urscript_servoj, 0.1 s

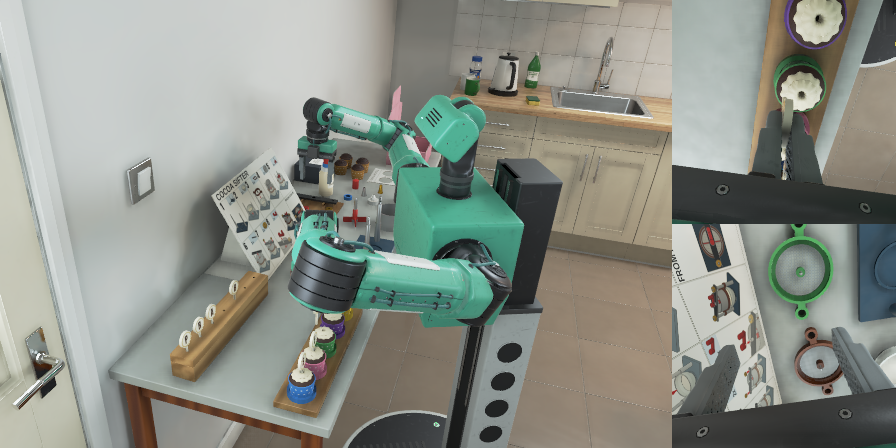R joints 93 98 -65 130 -72 111 -31, 328 -469 242, 1 0 -100, -92 40 -1, 77. L joints 118 29 -107 132 107 -72 -17, 371 70 150, 0 0 -100, -92 40 0, 5. Torso joints 591. Camera 483 1141 930, -12 -88 -47, -99 12 4
servoj([1.6290, 1.7044, -1.1282, 2.2615, -1.2515, 1.9455, -0.5440]) # right
rq_move(77) # right
servoj([2.0584, 0.5039, -1.8617, 2.3014, 1.8672, -1.2643, -0.2925]) # left
rq_move(243) # left
set_torso([0.591])

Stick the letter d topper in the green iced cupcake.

servoj([1.6297, 1.7027, -1.1272, 2.2591, -1.2509, 1.9475, -0.5440]) # right
servoj([2.0598, 0.5206, -1.8698, 2.3445, 1.8604, -1.2448, -0.2692]) # left
rq_move(255) # left
set_torso([0.590])
